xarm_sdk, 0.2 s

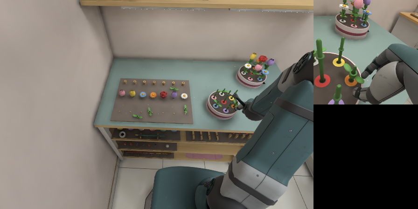R 529 -191 97, 33 24 -91, 58 -81 0, 13, tips 15 27 124, 16 66 125, 7 44 74. Camera 11 183 790, 56 8 -82, 14 -99 0
arm.set_servo_cartesian([529.5, -191.4, 97.3, 179.8, -24.1, 35.9])
arm.set_gripper_position(111)
arm.move_thumb(15.1, 27.4, 124.4)
arm.move_index(15.7, 65.9, 125.4)
arm.move_middle(6.5, 44.0, 73.7)

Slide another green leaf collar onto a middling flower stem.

arm.set_servo_cartesian([524.6, -184.9, 97.2, 179.8, -24.1, 36.4])
arm.set_gripper_position(112)
arm.move_thumb(15.3, 27.8, 124.5)
arm.move_index(15.5, 65.5, 125.4)
arm.move_middle(6.5, 44.0, 73.8)
